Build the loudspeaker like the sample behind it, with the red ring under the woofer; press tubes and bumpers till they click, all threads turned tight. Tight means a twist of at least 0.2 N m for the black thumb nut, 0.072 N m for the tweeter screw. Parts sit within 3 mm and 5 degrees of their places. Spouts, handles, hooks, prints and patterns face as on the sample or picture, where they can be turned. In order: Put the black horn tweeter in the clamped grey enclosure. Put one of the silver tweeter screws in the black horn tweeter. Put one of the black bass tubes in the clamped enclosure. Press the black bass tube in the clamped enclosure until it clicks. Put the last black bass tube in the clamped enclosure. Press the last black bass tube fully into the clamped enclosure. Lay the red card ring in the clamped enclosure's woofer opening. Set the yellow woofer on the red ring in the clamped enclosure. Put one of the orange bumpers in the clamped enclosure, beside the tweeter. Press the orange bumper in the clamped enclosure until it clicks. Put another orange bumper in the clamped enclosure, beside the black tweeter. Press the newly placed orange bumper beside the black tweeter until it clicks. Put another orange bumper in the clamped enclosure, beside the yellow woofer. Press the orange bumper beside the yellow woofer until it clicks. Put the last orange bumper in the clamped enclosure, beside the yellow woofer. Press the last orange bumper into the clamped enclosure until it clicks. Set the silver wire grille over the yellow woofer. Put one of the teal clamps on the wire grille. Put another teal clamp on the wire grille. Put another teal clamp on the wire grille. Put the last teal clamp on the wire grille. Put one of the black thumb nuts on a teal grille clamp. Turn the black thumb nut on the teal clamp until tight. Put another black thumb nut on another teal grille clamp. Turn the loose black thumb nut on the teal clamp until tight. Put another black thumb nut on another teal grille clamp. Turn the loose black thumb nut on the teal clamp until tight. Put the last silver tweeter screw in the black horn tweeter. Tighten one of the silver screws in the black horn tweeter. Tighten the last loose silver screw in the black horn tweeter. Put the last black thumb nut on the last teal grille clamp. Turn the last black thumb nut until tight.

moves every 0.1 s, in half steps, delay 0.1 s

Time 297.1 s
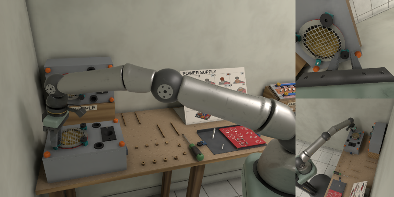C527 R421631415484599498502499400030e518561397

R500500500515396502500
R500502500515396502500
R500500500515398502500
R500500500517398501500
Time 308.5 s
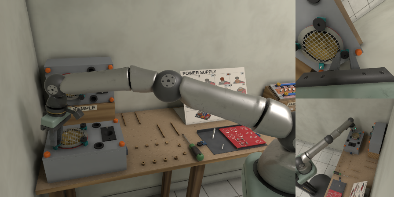C527 R421631415484599499479495402023e520566407

R500500500489568500500
R500500500483596499500
R500500500480604499500
R501502499482606498500
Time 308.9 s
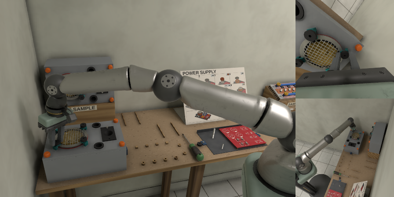C527 R421631415485599499439490421024e520565406

R501502499482606501500
R501502499482606501500
R500502500480606499500
R499502499480606499500
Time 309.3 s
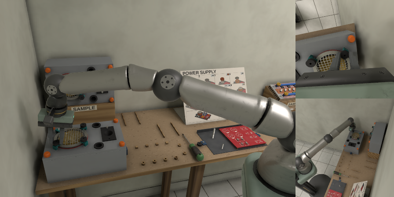C527 R421630415485599499401485493024e520564404

R499502499483606499500
R499502499485606498500e503500500
R500502500485606498500
R500502500483606499500
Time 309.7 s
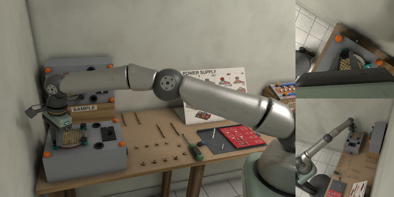C527 R421630415485599499428490569024e520564404

R499502499482606498500
R499502499482606498500
R500502500482606498500
R500502500482606498500
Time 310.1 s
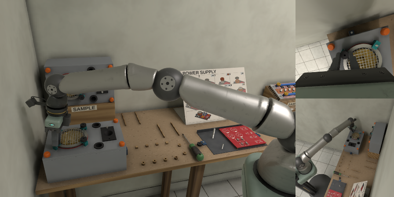C527 R421630415484599499511503599023e520562402

R500502500482606498500
R499502501483606499500
R499502501482606501500
R499502501482608501500
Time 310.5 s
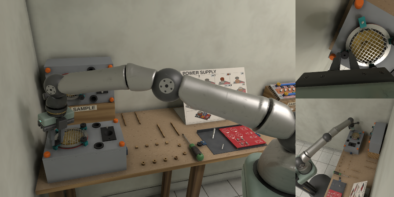C527 R421630415485599500573511567022e519562401

R499502501480610499500
R499502501482610501500
R499502501483610499500
R500502500482610498500
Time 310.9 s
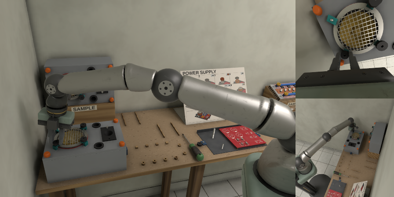C527 R421630415484599499597515481024e519562399

R500502500483608499500
R500502500485608498500
R500502500485608498500
R499502499486584500500
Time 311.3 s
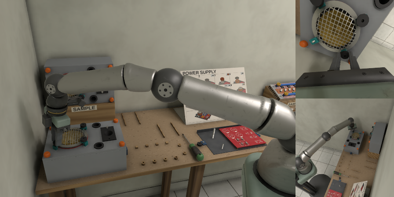C527 R422630415485599499552507415024e518562397

R499502499493542501500
hold
hold
R500502500496526498500
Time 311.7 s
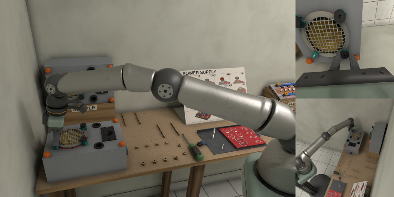C527 R421630415484599498527503404023e518561397

R500502500493546498500e500506503
R500502500496532498500
R500502500
hold
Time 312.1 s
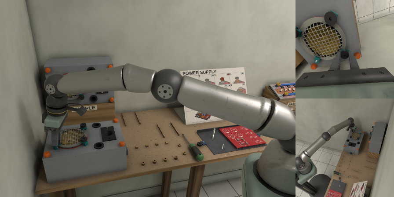C527 R421630415485599498506499400022e518562397

hold
R500502500500502500510
R500502500500502500508
hold
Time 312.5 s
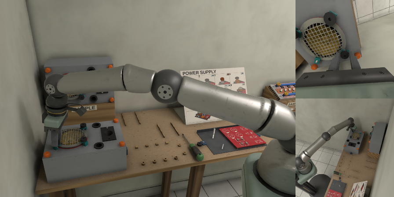C527 R421631415485599499505499400031e518562397

hold
R500500500503478500500
R500500500510440502500
R499500501513414502500
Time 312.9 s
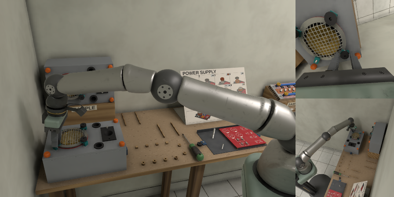C527 R421631415485599499518501402030e518561397

R500498500514406500500
R500502500515406502500
R500498500514406503500
R500498503514406500500
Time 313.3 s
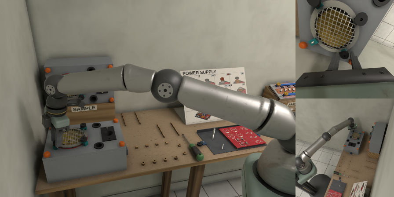C527 R421631415484599499578512439030e519561399

R500502500514406500500
R500502497515406502500
R500498500515408502500
R500500500511428500500
